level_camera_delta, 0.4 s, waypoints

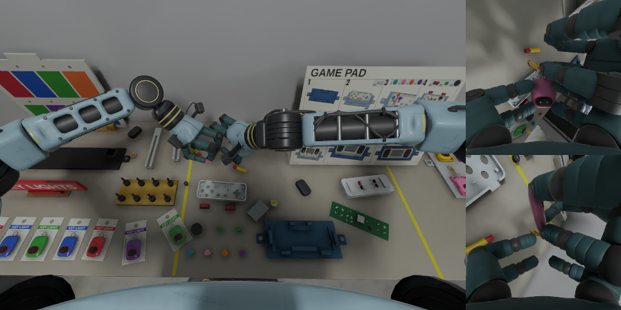R -32 444 343, -59 69 43, -52 -73 44, 16, tips 18 -16 110, 19 16 109, -19 15 109, -19 -15 109. L -47 442 286, 64 70 -30, 64 -71 -30, 22, tips 18 19 107, 19 -19 107, -19 -18 106, -19 19 107. Base. Head 0 56. Camera 1319, 0 83 56, 100 0 0

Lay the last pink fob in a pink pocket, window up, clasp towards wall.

R502500503500500500504t500499500i500504499m500501500r500498500 L500500500500500500485t500491494i500515490m500514490r500485490 E500500
